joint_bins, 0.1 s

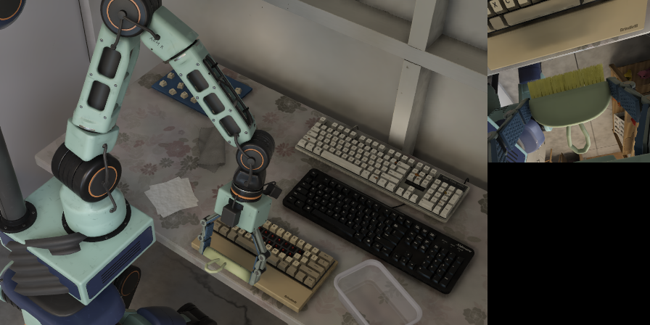R joints 6 20 -60 131 2 47 -68, 120 -296 100, -30 1 -95, 1 -100 -1, 120. Torso joints 251. Base. Camera -599 -873 1332, 56 42 -71, 60 -80 0

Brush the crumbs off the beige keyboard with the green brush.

125 127 129 127 133 130 124 199 128 128 128 128
